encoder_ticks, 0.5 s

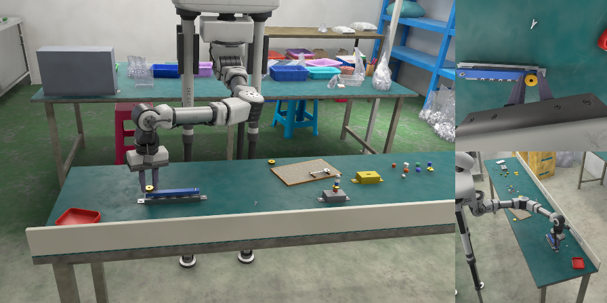R joints -9 82 83 78 99 95 -86, 761 -306 905, 0 -1 -100, 30 -95 1, 24. Torso joints 663. Base. Camera 1729 -234 1502, -88 15 -44, 15 99 4
1950,2984,2988,2940,3175,3128,1067,24,663,0,0,2048

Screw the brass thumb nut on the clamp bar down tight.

1944,3005,3015,2950,3153,3105,1830,14,663,0,0,2048
